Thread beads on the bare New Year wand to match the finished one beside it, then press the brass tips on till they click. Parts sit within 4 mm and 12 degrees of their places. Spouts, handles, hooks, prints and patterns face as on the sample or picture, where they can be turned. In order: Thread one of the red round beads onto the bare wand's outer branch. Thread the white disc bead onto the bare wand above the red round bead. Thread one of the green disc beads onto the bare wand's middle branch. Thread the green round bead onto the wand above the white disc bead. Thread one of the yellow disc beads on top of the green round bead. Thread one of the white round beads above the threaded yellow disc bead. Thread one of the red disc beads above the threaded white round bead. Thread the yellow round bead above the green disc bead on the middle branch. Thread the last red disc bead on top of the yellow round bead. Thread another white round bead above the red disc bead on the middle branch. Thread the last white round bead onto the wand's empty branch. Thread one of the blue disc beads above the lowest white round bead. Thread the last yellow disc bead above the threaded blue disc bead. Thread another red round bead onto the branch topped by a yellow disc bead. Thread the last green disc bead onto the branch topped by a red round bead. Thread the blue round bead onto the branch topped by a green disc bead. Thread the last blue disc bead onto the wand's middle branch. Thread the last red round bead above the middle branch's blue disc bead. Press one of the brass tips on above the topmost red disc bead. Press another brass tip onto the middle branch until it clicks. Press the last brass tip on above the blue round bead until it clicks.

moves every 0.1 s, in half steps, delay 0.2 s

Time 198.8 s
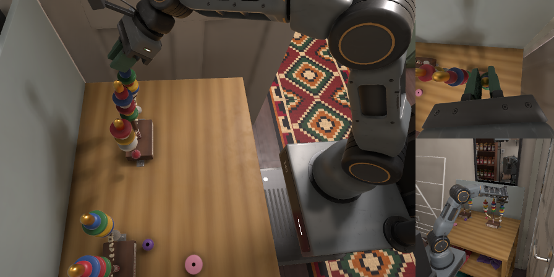C563 R452618353433570476466500594018e558563326

hold
hold
R514498505
R530496512
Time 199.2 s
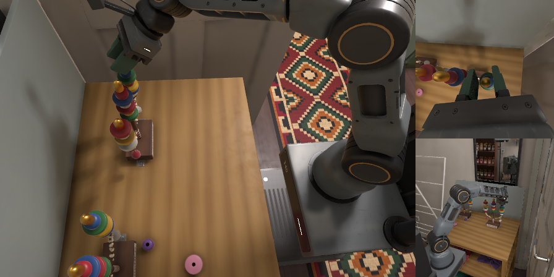C563 R451618353434571476466500594030e558563326

R549494524
R556492537500500500540
R544490553500500500540
R524490567500500500540
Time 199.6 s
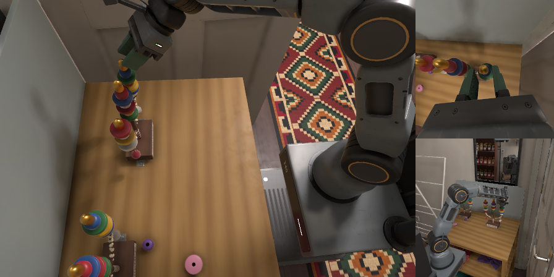C563 R460617357433571476466500594030e563560326

R499494576500500500540
R485492580500500500538
R482494566
R486496547
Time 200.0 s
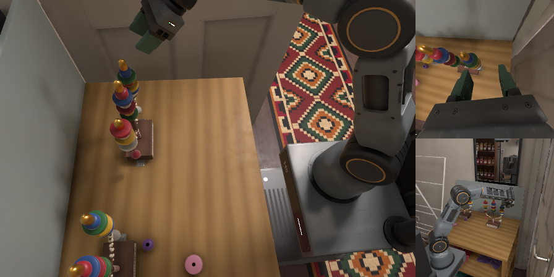C563 R462615372433570476466500594060e561564333

R493498521
hold
R500500500
hold
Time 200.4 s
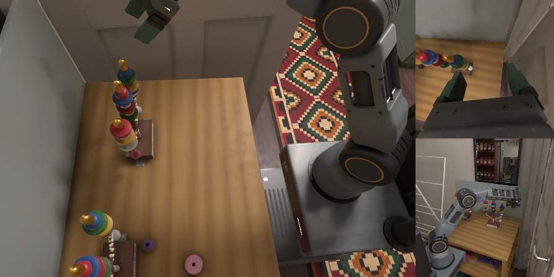C563 R460614379433570476466500594080e558567337

hold
hold
hold
hold
